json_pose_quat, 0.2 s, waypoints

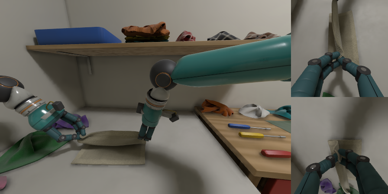R 505 27 847, 28 24 -93, -96 5 -27, 0, tips 0 -7 146, 12 5 148, -12 4 147. L 490 269 843, 22 -57 -79, -96 3 -29, 0, tips 0 4 146, 12 -7 147, -12 -4 148. Base. Head 3 17. Camera 201 5 1085, 95 5 -30, 5 -100 0
{"right": {"position": [0.505, 0.027, 0.847], "rotation": [0.186, -0.690, 0.700, -0.012], "gripper": 0.000, "thumb": [0.000, -0.007, 0.146], "index": [0.012, 0.005, 0.148], "middle": [-0.012, 0.004, 0.147]}, "left": {"position": [0.490, 0.269, 0.843], "rotation": [0.115, 0.628, -0.707, 0.304], "gripper": 0.000, "thumb": [0.000, 0.004, 0.146], "index": [0.012, -0.007, 0.147], "middle": [-0.012, -0.004, 0.148]}, "base": [0.000, 0.000, 0.000], "head": [0.052, 0.300]}

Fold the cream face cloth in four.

{"right": {"position": [0.499, 0.028, 0.835], "rotation": [0.202, -0.692, 0.692, -0.026], "thumb": [0.000, 0.010, 0.136], "index": [0.012, -0.011, 0.140], "middle": [-0.012, -0.009, 0.140]}, "left": {"position": [0.484, 0.269, 0.832], "rotation": [0.102, 0.623, -0.709, 0.314], "thumb": [0.000, -0.015, 0.136], "index": [0.012, 0.008, 0.141], "middle": [-0.012, 0.011, 0.140]}, "head": [0.054, 0.301]}
